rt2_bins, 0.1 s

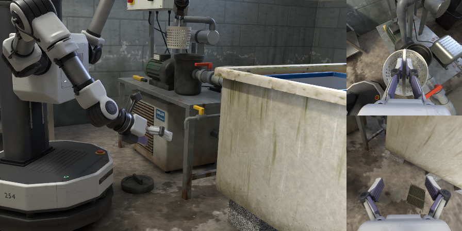R 612 -336 519, 53 68 -50, 85 -39 36, 96. L 468 444 887, -24 74 -63, 97 23 -11, 7. Camera 919 -1353 863, -24 94 -24, 97 26 4

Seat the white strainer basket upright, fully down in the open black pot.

0 128 128 128 128 128 128 0 132 142 128 129 128 120 255
